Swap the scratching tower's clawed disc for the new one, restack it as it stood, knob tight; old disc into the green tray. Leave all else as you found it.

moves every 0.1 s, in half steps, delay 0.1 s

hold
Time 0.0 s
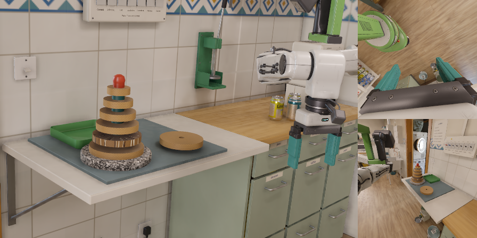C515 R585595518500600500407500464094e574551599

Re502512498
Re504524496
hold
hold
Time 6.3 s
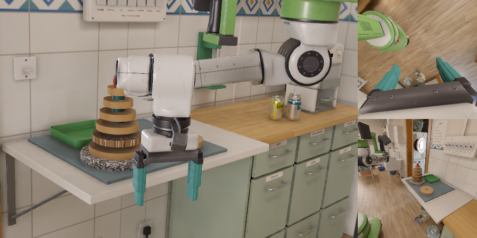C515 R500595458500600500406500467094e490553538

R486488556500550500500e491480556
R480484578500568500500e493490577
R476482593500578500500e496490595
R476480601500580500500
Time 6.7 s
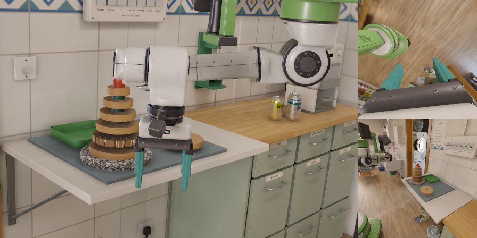C515 R497593471500600500400500504073e489550549

R475480605501580498500
R472478606501580498500
R472478606502580501500
R475478605502580501500e526476601
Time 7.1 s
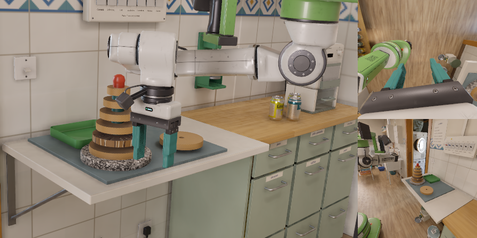C515 R492589493500600499419500559064e490549571

R475478605501582498500e533456605
R475480605501582498500e542430609
R473480604502580501500e548442603
R473478604502580501500e554450594
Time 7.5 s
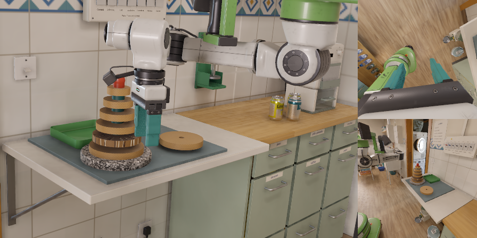C515 R486584515500600500466500594064e498540593

R473480604500580500500e562450590
R475480605500580500500
R475478605500580500500
R473478604501580498500
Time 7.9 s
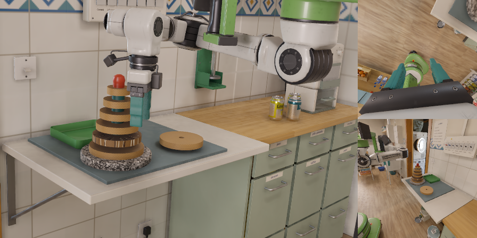C515 R480579540500600500531500595064e514530616

R473478604501580498500
R475478605500580500500
R475480605502580501500
R473480604502578501500e550488535
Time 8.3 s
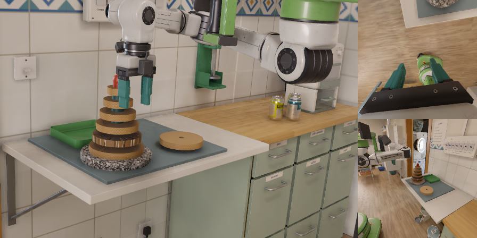C515 R475575563500600500579500561064e527526626

R473478604502578501500e546492530
R474478607500580500500
R474480605500580500500
R475480605500580500500
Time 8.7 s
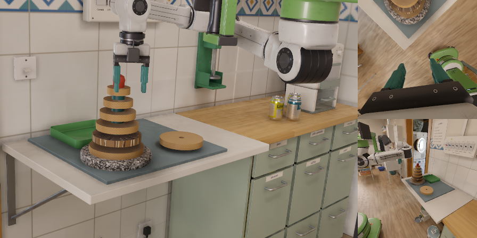C515 R469571585500600499600500507064e536524632

R473480604502580501500
R473482604502580501500
R473486604500580500500
R474488607500580500500
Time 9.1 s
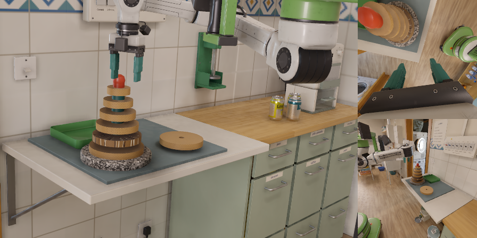C515 R465567605500600500590500457064e540521634

R474492607502580501500
R475496605502578501500
R474502599502578501500
R477502587500576500500
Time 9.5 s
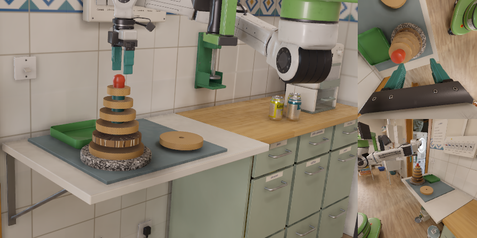C515 R459566630500600500544500410064e540519633

R482502564500558500500
R488502542502536501500
R495502519502516501500
hold
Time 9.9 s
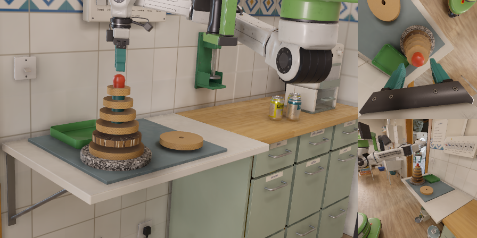C515 R456567640500600500516500401064e538520632

hold
hold
R500500500500500500500
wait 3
R501510498500500500492
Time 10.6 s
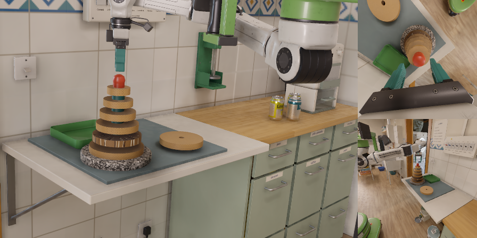C515 R456567640500600500515500401064e537520632

R501524496
R501540496
R500550494502500501500
R499544496
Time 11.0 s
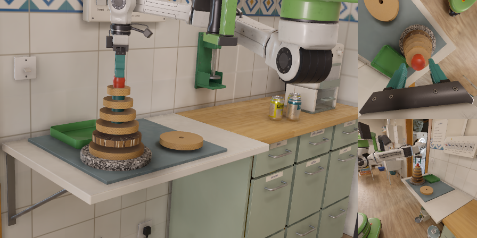C515 R456574639500600500515500401056e538524633

R501532496
R501516498e505518504
hold
hold
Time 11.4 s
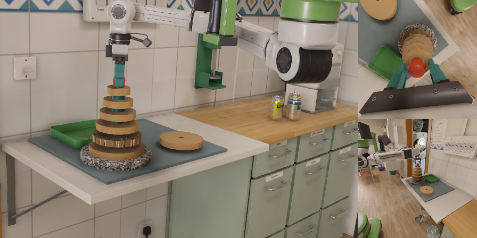C515 R456579639500600501515501401056e538527634

hold
R500498500500500500475
hold
R500500500
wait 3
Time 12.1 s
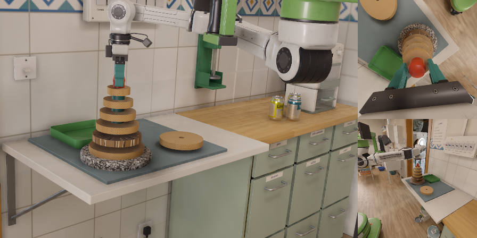C515 R456579639500600501515501401043e538527634

hold
hold
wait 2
R501498498500456500500
R500498500500410500500
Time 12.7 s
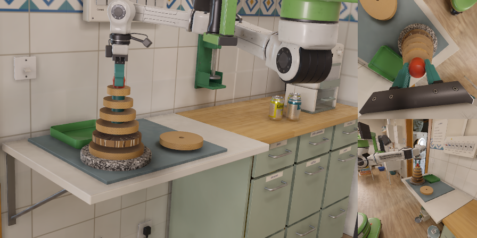C515 R456579639500600501518501402040e538527634

R500498500500390500500
R500498500500388500500
R500498500500388500500
R500498500500388500500
